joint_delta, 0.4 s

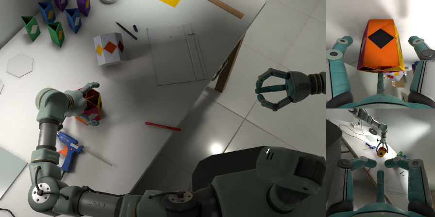R joints 32 34 -3 137 -103 87 -127, 363 -79 332, 14 97 -19, 99 -14 -1, 22, tips 0 -19 132, 16 9 133, -16 9 133. L joints 44 64 -42 85 112 -80 -73, 546 423 73, 36 -36 -86, 30 92 -26, 135, tips 0 76 147, 65 -38 146, -65 -38 147. Torso joints 307. Camera -145 352 1375, 43 -13 -89, -20 -98 5

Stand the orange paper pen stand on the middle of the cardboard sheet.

R499500500500500500499501t500500500i500500500m500500500 L496499500498497504496482t500488500i489506500m511506500
